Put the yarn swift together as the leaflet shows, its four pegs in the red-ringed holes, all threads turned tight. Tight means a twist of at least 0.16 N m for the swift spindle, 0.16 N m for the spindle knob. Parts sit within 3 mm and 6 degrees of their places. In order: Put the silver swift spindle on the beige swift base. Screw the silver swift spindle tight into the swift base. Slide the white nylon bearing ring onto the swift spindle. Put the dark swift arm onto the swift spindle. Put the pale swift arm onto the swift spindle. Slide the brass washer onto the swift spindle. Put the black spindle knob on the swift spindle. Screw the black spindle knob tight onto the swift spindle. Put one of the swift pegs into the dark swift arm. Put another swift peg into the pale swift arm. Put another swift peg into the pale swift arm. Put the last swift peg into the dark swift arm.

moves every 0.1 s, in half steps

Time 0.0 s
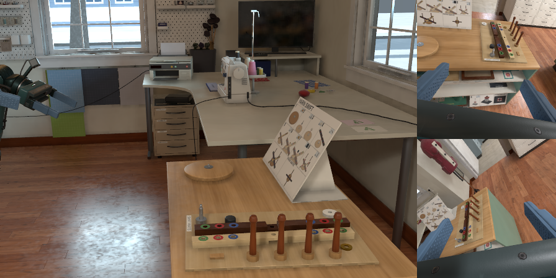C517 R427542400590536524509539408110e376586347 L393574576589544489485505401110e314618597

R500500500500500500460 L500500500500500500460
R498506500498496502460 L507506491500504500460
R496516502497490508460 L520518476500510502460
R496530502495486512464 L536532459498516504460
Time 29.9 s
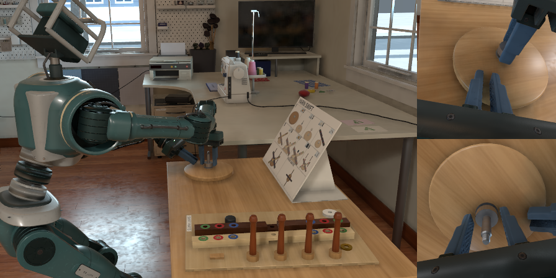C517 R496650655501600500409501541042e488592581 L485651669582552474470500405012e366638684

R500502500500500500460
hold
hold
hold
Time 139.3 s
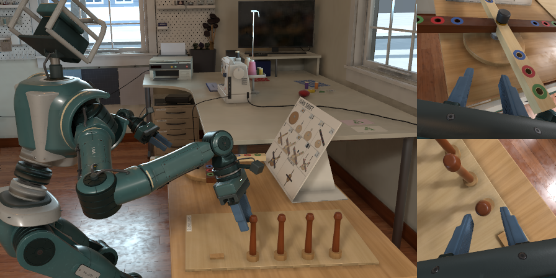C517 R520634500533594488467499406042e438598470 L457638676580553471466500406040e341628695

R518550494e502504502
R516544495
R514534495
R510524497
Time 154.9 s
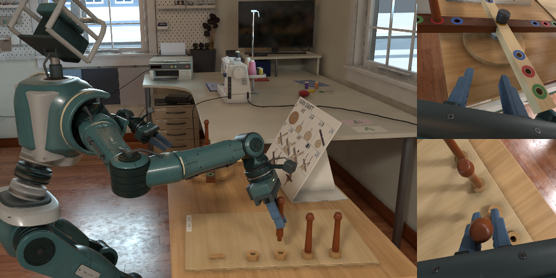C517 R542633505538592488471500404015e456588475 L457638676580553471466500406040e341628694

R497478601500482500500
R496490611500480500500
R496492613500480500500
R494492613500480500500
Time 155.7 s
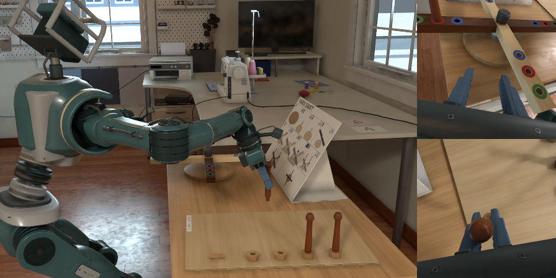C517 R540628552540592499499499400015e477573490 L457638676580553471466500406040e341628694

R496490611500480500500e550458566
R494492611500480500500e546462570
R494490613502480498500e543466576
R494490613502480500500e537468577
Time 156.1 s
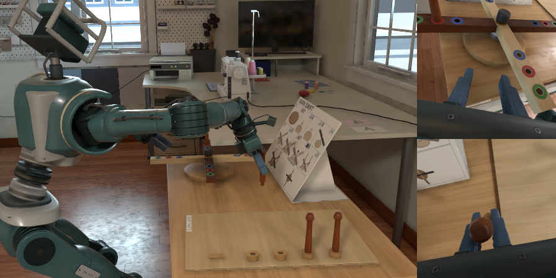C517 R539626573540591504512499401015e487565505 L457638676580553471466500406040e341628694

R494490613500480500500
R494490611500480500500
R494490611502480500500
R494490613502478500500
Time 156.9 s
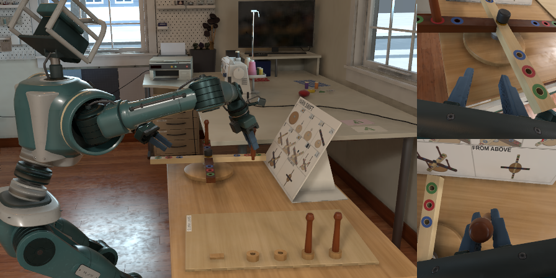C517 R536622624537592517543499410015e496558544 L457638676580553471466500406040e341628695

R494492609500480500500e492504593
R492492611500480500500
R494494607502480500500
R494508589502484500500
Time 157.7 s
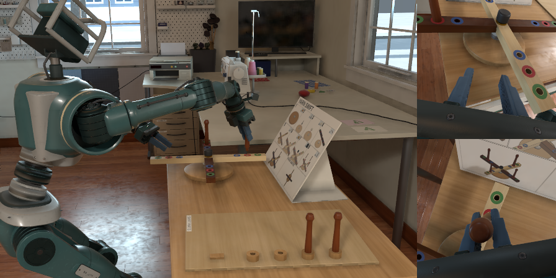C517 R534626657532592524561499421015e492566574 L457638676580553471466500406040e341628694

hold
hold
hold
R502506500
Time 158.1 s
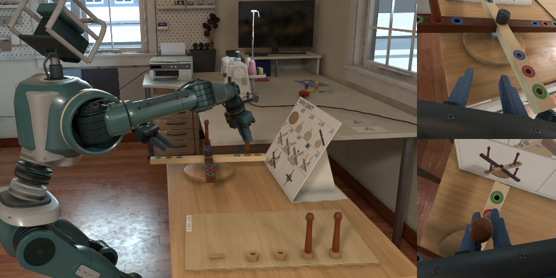C517 R534627657532591524561499421015e492566574 L457638676580553471466500406040e341628694

R502514500
R500516500
R500512500
R500508500
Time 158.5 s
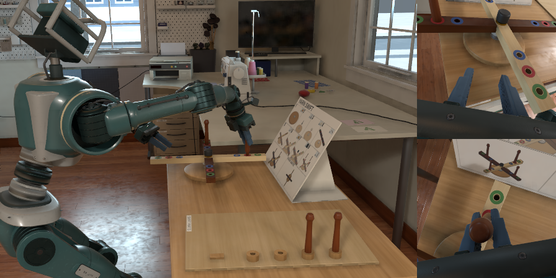C517 R534630657533592524561499421015e492567574 L457638676580553471466500406040e341628694

R500506500
R500506500
R500506500
R502506500
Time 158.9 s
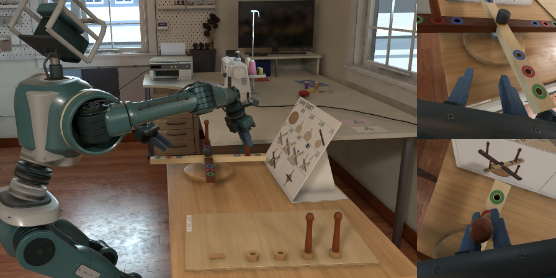C517 R534632657533592524561499421015e492568574 L457638676580553471466500406040e341628694

R502506502
R500506502
R498504502
R498506500
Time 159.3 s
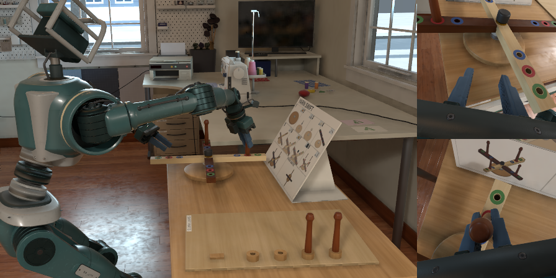C517 R534633658533591524561499421015e492569575 L457638676580553471466500406040e341628694

R498506498
R500506498
R500506500
hold
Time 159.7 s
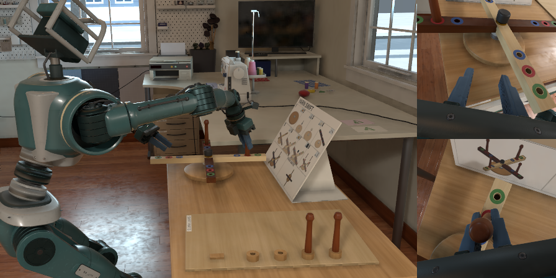C517 R534634657533592524561499421015e492569575 L457638676580553471466500406040e341628694

hold
hold
R500500500500500500523
hold
hold
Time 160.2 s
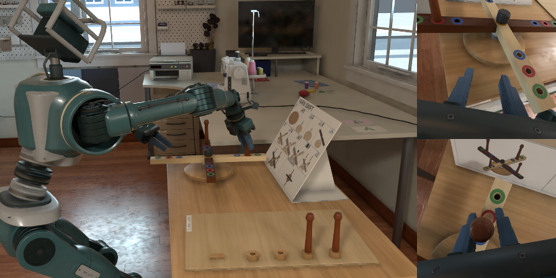C517 R534634657533591524561499421032e492570575 L457638676580553471466500406040e341628694

hold
hold
hold
R500488500
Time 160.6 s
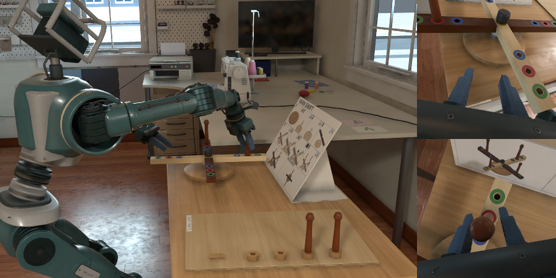C517 R534634657533592524561499421038e492570575 L457638676580553471466500406040e341628694

R500468500
R500442500
R500420498
R499408488500500500504
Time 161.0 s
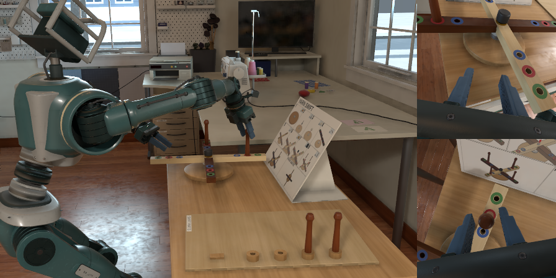C517 R534620657533591524561499421038e491564574 L457638676580553471466500406040e341628694

R498404474
R495420448500506500500
R493450420500514500500
R491480402500518500500
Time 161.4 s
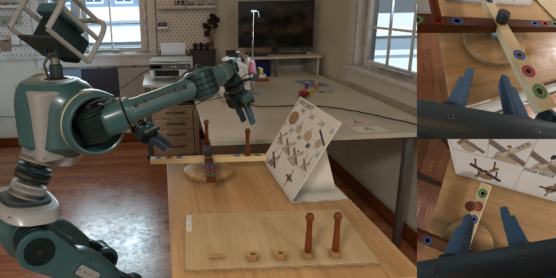C517 R533606644535591522556499417042e493555562 L457638676580553471465500406040e341628694

R491500394500518502500e511480403
R492512392500518502500e507490403
R496516392500518500500e501494403
R499516394498518500500e498504408
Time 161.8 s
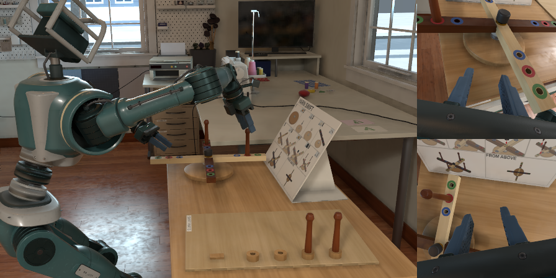C517 R532607624537591519546500411042e494552541 L457638676580553471465500406040e341628694

R503516393498516502500e494510410
R506516393498516502500
R510516393500518500500
R515514394500518500500
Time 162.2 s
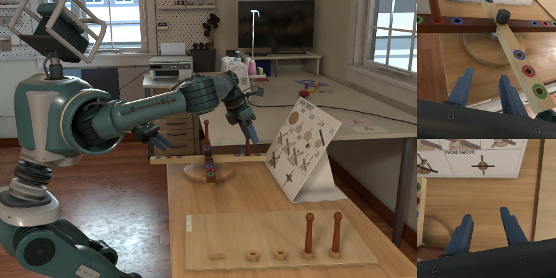C517 R533610599539591513533500405042e492555521 L457638676580553471465500406040e341628694

R519514394498516502500
R523514394498516502500
R523514394500518500500
R523514396500518500500e466528431
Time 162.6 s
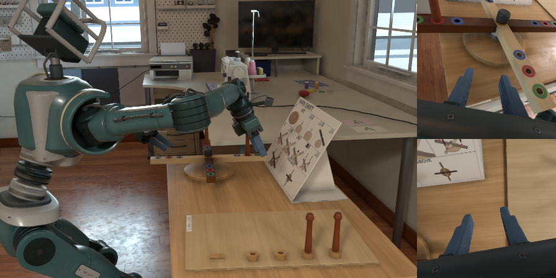C517 R538613576540591508521500402042e486562504 L457638676580553471465500406040e341628694

R521512396498516500500
R521512396498516500500
R521514396500516500500
R523514394500518500500
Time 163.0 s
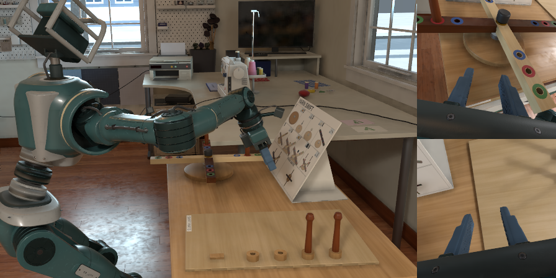C517 R542616553540591504509500400042e478570491 L457638676580553471466500406040e341628694

R523514396498518500500
R523514396498516500500
R521512396500516500500
R521512396500518500500
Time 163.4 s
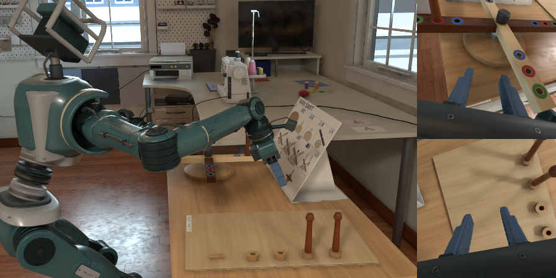C517 R547619531540591498496500400042e470577483 L457638676580553471466500406040e341628694

R521512396500518500500
R521514398500516500500
R521514398500516500500e479522488
R518522412498514500500e483524491
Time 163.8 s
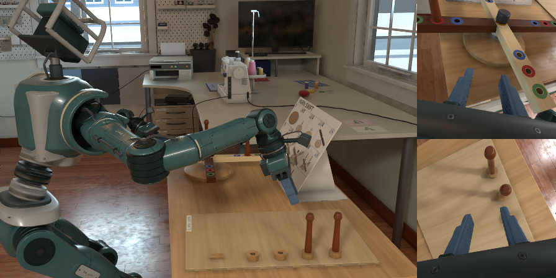C517 R551622509540592494484500401042e464582479 L457638676580553471466500406040e341628694

R512534435498510500500e487518493
R508538457500508500500e491506495
R504534480
R502522496
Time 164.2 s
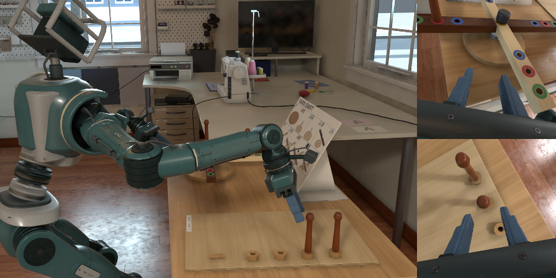C517 R553629501539592492480500402042e462585478 L457638676580553471466500406040e341628694

hold
R500502500
hold
hold
R508516499
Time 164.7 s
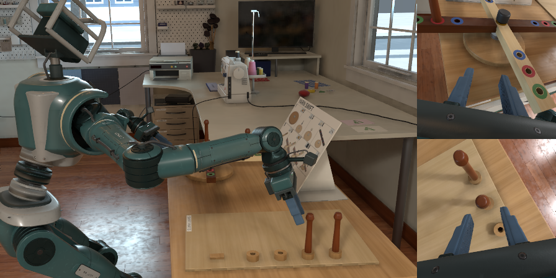C517 R553630501539592492480500402042e462585478 L457638676580553471466500406040e341628694

R516534499
R522546496
R522548496
R520542496
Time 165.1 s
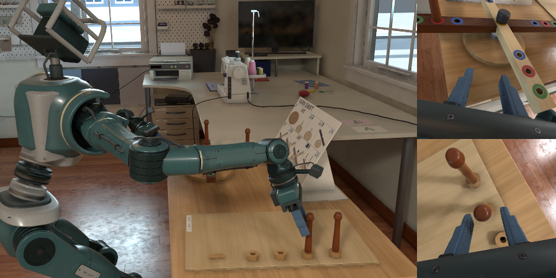C517 R557639501539592492480500402042e465582480 L457638676580553471466500406040e341628694

R514532499
R510524499
R508518497
R506510499
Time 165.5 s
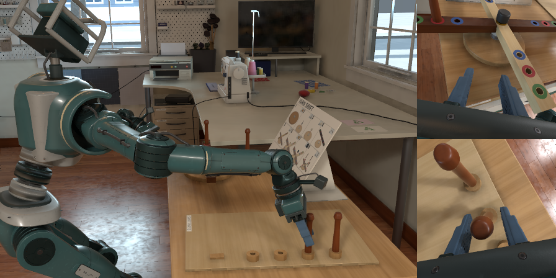C517 R559644500539592492479500402042e468580481 L457638676580553471466500406040e341628694

R502504500
hold
R498500500498500500460
R500500500498500500460
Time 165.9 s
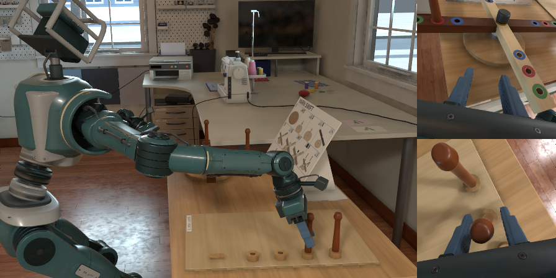C517 R560645500539592491480499402042e468580482 L457638676580553471466500406040e341628694

R500500500500498500460
R500500500500498500467
hold
hold
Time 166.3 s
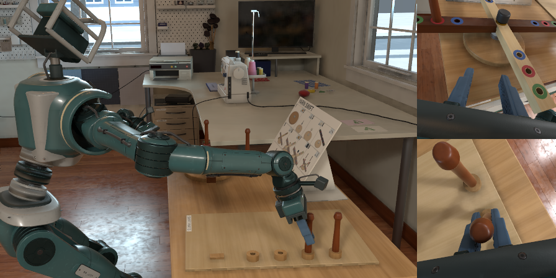C517 R560645500539592491480499402016e468580482 L457638676580553471466500406040e341628694

hold
hold
R500476500
R498452502
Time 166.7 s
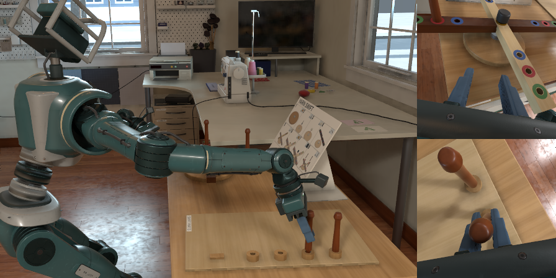C517 R560642500539592491480499402015e468580481 L457638676580553471466500406040e341628694

R486438521500496500500
R472440545500490500500
R456458570500484500500
R445482585500480500500
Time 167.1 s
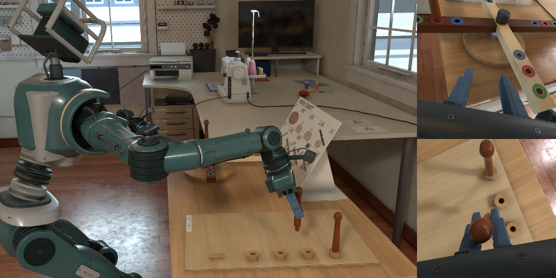C517 R552631511541591495489499401015e465582479 L457638676580553471466500406040e341628694

R440494594500476500500
R438494596502476502500
R438494596502476502500
R440494596500476502500
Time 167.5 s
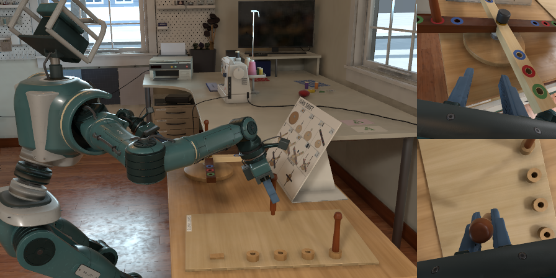C517 R539629532541591502507499400015e463582478 L457638676580553471466500406040e341628694

R438494596500476500500
R438492598500478500500
R438492596500478500500
R438494596500476502500
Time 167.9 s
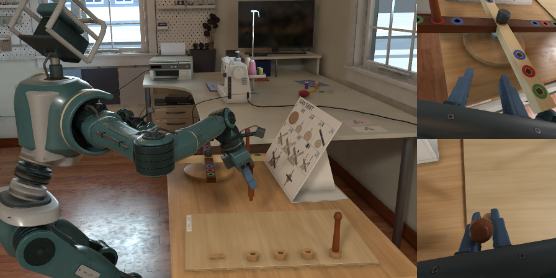C517 R526628552540591508523499403015e467579481 L457638676580553471466500406040e341628694

R438494596502476502500
R438492596502476500500
R440492596500476500500e546466548
R438492596500476500500e551462558
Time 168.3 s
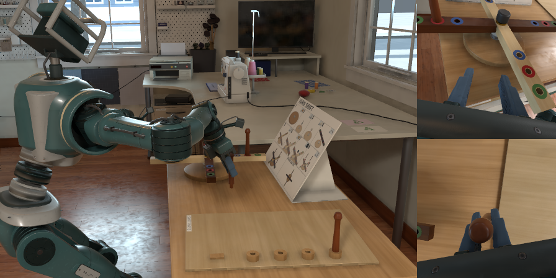C517 R513626573538591515540499408015e477574489 L457638676580553471466500406040e341628694

R438492596500478500500e552460566
R438494594500478502500e549460574
R438492596502476502500e545460580
R438492594502476500500
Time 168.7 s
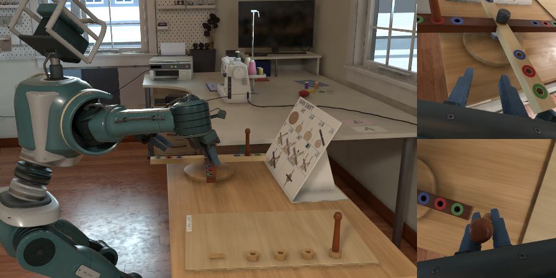C517 R501625590535592521553499415015e487565505 L457638676580553471466500406040e341628695

R436490596502476500500
R436492596500476500500
R436492596500476500500e524468606
R438492594500476500500e515470605
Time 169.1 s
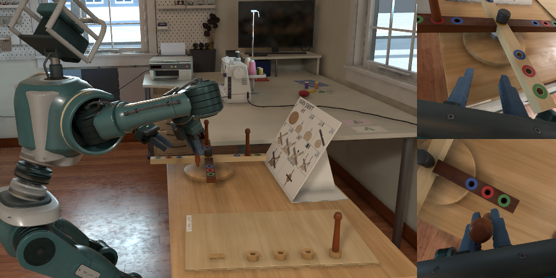C517 R486623613530591527569499427015e495559527 L457638676580553471466500406040e341628694

R438490596502476500500e507476604
R436494594502478502500e501484602
R438492594500478500500e495488601
R438492592500476500500e487492602
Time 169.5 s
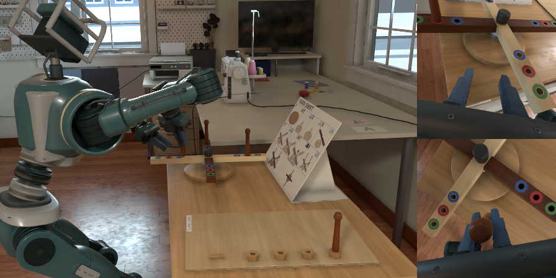C517 R474622631526592531579499438015e495554550 L457638676580553471466500406040e341628694

R438494592502476500500e482494594
R440496588502478500500
R448510575500482500500
R461524558500486500500
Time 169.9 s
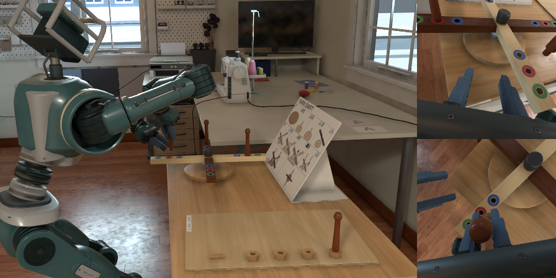C517 R461623651520592535588499452015e491554569 L457638676580553471466500406040e341628694

R479530534502490500500
R493528513
R500518502
hold
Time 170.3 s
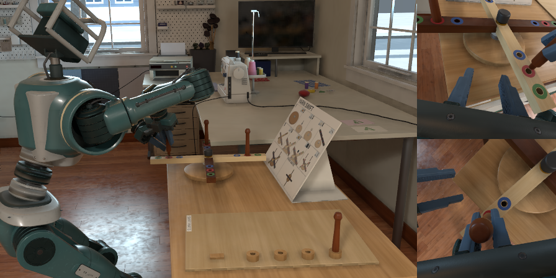C517 R459627654519591536589499455015e490558574 L457638676580553471466500406040e341628694

hold
hold
R500508498
R498514498
R498514500
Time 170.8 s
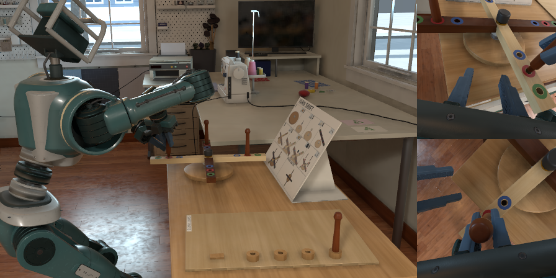C517 R459629654519591536589499455015e490559574 L457638676580553471466500406040e341628694

R500510500
R502508500
R502506500
R500506500
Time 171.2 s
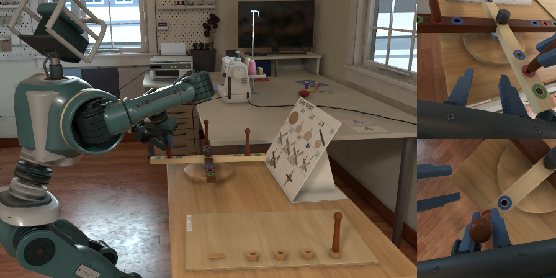C517 R459631654519591536589499455015e490560575 L457638676580553471466500406040e341628694

R498506500
R498506500
R498506500
R500506498
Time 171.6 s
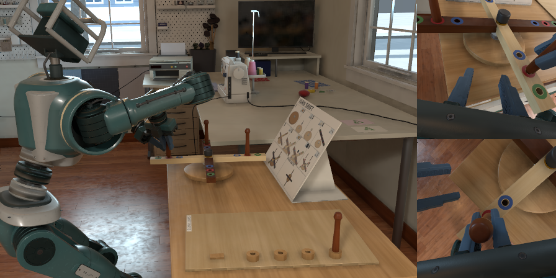C517 R459632654519591536589499455015e490560575 L457638676580553471466500406040e341628694

R500506498
R502506500
R502506502
R500506502
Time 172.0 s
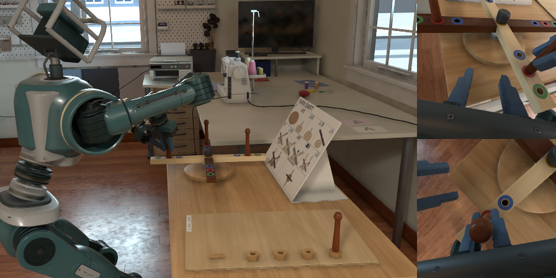C517 R459633654519591536589499455015e490561575 L457638676580553471466500406040e341628694

R500506500
hold
hold
hold
R500500500500500500523
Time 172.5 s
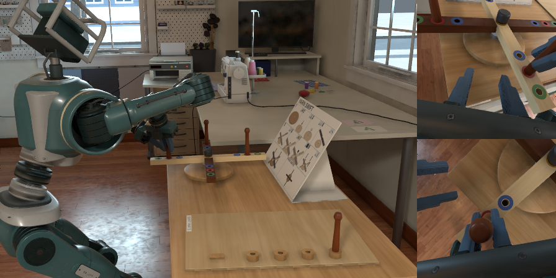C517 R459634654519591536589499455015e490562575 L457638676580553471466500406040e341628694

hold
hold
hold
hold
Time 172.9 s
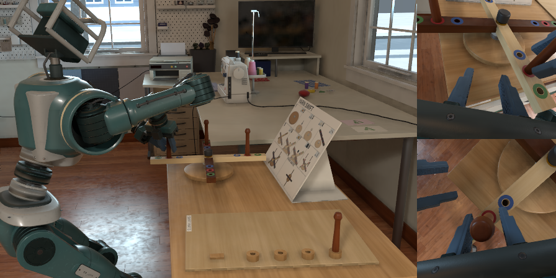C517 R459634654519591536589499455038e490562575 L457638676580553471466500406040e341628694

hold
R498488500
R498468500e497478494
R500442500e495462488
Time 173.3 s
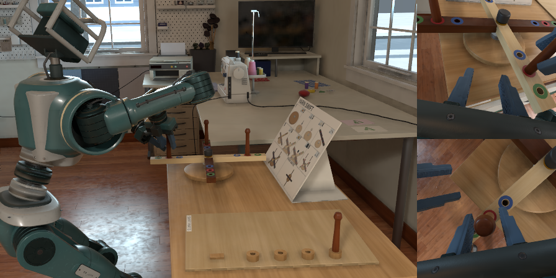C517 R459631654519591536589499455038e490560575 L457638676580553471466500406040e341628694

R500418500e493454485
R505406490500502500504e496452472
R512406475
R524424452500508502500
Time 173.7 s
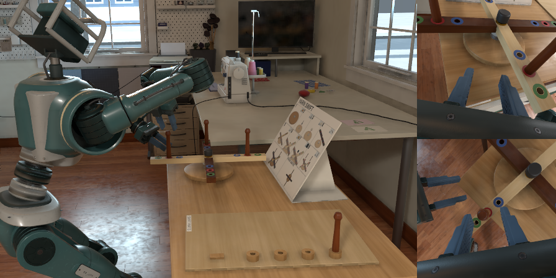C517 R461610650520591536589499454042e489550569 L457638676580553471466500406040e341628694

R536454427500518502500
R546482410500524500500
R548502405500522498500
R550514403500522500500e511508403
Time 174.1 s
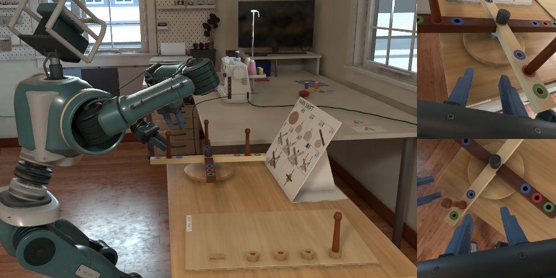C517 R470607631525591533580500441042e493548550 L457638676580553471465500406040e341628694

R552518403500522500500
R552516405500522500500
R554516405498522500500
R556516409498522498500
